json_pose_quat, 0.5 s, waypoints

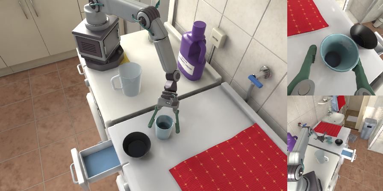R 470 -355 945, 10 -76 -65, -99 -14 1, 99. Camera 546 -788 1687, -22 59 -78, 94 35 0
{"arm": {"position": [0.470, -0.355, 0.945], "rotation": [0.278, 0.687, -0.592, 0.316], "gripper": 0.099}}

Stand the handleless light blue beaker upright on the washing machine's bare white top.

{"arm": {"position": [0.468, -0.338, 0.960], "rotation": [0.280, 0.687, -0.592, 0.316], "gripper": 0.100}}
